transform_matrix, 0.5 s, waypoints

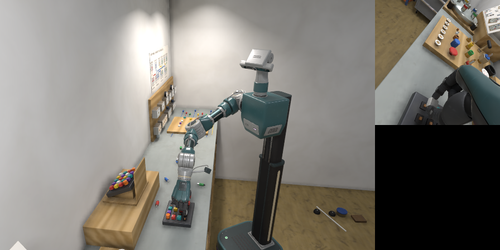R 597 228 76, 0 -1 -100, 57 82 -1, 5, tips 16 32 124, 17 59 125, 6 45 63, -10 43 56, -22 42 51. Base. Camera 942 1053 866, -37 -85 -39, -92 40 0
matrix: -0.820 0.572 0.004 0.597 0.572 0.820 -0.011 0.228 -0.010 -0.007 -1.000 0.076; gripper: 0.005; thumb: 0.016 0.032 0.124; index: 0.017 0.059 0.125; middle: 0.006 0.045 0.063; ring: -0.010 0.043 0.056; little: -0.022 0.042 0.051
base: 0.000 0.000 0.000

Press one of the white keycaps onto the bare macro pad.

matrix: -0.820 0.573 0.004 0.598 0.573 0.820 -0.011 0.229 -0.010 -0.007 -1.000 0.075; gripper: 0.000; thumb: 0.018 0.050 0.118; index: 0.018 0.043 0.119; middle: 0.006 0.045 0.062; ring: -0.011 0.042 0.056; little: -0.021 0.041 0.052
base: 0.000 0.000 0.001
